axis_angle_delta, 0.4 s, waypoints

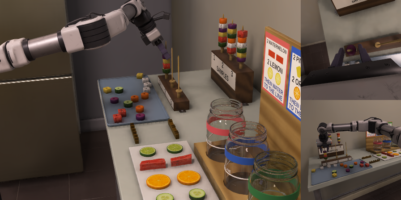R 800 400 135, 49 12 -86, 23 -97 0, 44. Base. Camera 839 -1265 643, -6 92 -39, 100 5 -4

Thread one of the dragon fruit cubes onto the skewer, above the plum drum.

position: -3.3 -0.4 -0.5; gripper: 3.6
base: 0.0 0.0 0.0
